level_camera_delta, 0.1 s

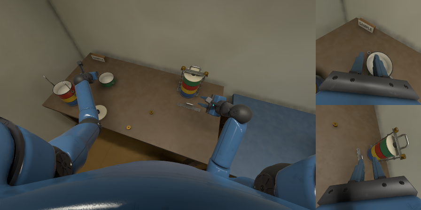R 241 595 367, -34 66 67, 27 -61 74, 26. L -459 693 660, -12 58 81, 99 0 15, 30. Base. Camera 1571, 0 87 50, 100 0 0

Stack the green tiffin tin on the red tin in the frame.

R500519499 L500518500 B500500500
